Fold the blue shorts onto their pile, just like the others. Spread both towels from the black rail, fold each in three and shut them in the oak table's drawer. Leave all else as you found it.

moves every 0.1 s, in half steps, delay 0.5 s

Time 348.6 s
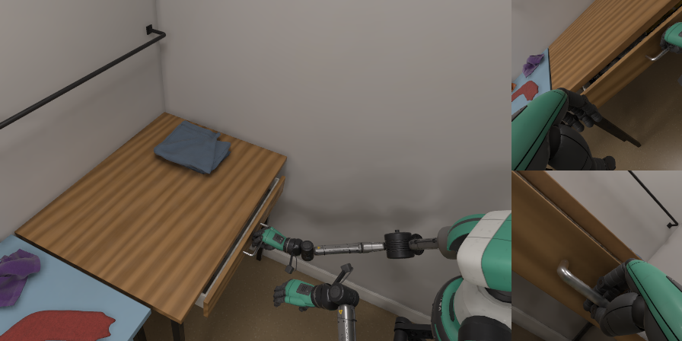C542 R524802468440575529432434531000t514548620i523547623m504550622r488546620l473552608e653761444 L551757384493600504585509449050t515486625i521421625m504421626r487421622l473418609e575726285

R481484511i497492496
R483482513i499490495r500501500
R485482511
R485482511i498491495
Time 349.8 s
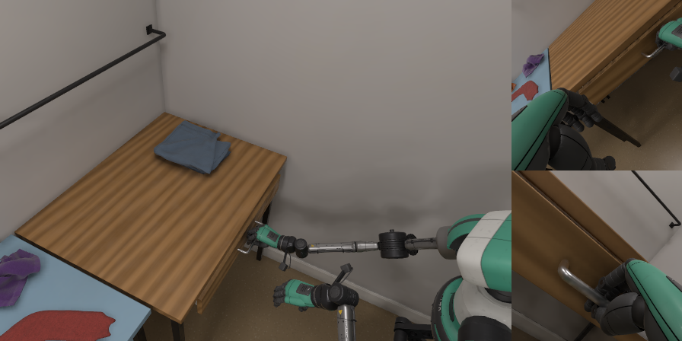C542 R519803470441575529431434531000t514549620i522546622m504550623r489546620l473552608e646758441 L551757384493600504585509449050t515486625i521421625m504421626r487421622l473418609e575726285

R485482511
R485482511500500500500
R485480513
R483480513
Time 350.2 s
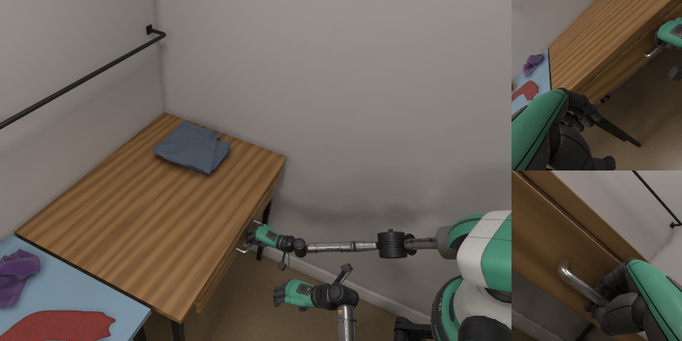C542 R518803471441575529431434531000t514549620i523546622m504550623r489546620l473552608e644757441 L551757384493600505585509449050t515486625i521421625m504421626r487421622l473418609e575726285

R483480513
R485480513
R485480513
R485480513
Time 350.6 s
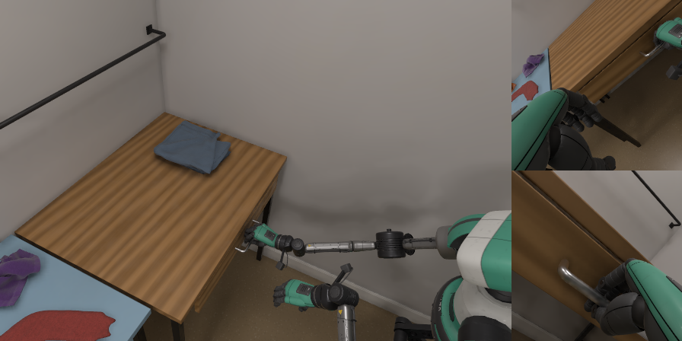C542 R516803472440575529432434531000t514549620i523546622m504550623r489546620l473552608e642755440 L551757384493600504585509449050t515486625i521421625m504421626r487421622l473418609e575726285

R485480513
R485478513
R481478515498500500500
R500500500500500500500
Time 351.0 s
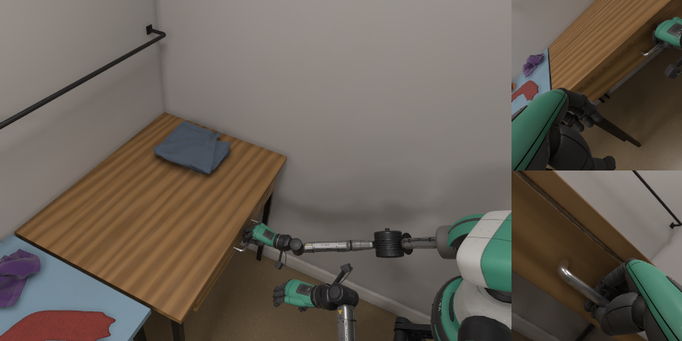C542 R515803472441575529432434531000t514549620i523546622m504550623r489546620l473552608e640753439 L551757384493600504585509449050t515486625i521421625m504421626r487421622l473418609e575726284

hold
Rm500496498r500499499
hold
Rm501495498
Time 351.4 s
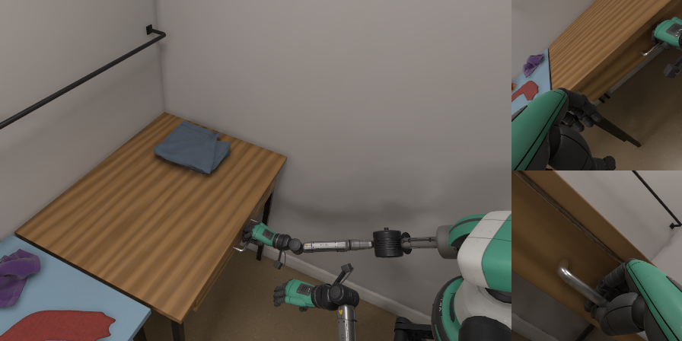C542 R514803472440575529432434530000t514549620i523546622m504549622r489546620l473552608e638752438 L551757384493600505585509449050t515486625i521421625m504421626r487421622l473418609e575726285

Rr500501500
hold
R498492500t504514492i497495497m500499499r499504501l500503501
R502490498498500500500t502495501i498506501m500509501r499512502l499511501
